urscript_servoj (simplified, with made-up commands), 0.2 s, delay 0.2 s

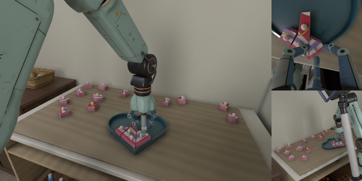R joints 18 15 111 1 43 81, 404 -147 77, 0 -5 -100, -18 -98 4, 40, tips 0 -28 148, 23 14 147, -24 14 147. Torso joints 164. Base. Camera -73 -270 452, 87 28 -40, 32 -95 2
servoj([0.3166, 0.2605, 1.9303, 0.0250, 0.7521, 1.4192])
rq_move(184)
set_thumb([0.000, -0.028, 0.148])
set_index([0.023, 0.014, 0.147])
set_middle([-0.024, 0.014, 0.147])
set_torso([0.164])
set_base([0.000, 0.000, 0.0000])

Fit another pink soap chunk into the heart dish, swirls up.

servoj([0.2847, 0.3923, 1.6848, 0.0197, 0.7143, 1.3298])
rq_move(235)
set_thumb([0.000, -0.013, 0.146])
set_index([0.012, 0.007, 0.146])
set_middle([-0.010, 0.006, 0.147])
set_base([0.000, 0.000, -0.0003])
